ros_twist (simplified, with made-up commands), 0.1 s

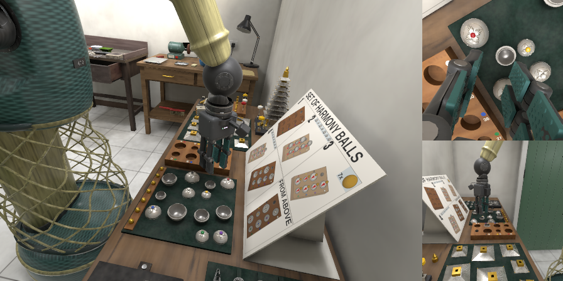R 694 -236 85, 0 0 -100, -73 -68 0, 34. Camera 705 -696 429, -4 86 -52, 99 10 8

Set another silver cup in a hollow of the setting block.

twist: {linear: {x: -0.001, y: -0.011, z: -0.031}, angular: {x: 0.00, y: 0.01, z: -0.72}}
gripper: {position: 0.034}
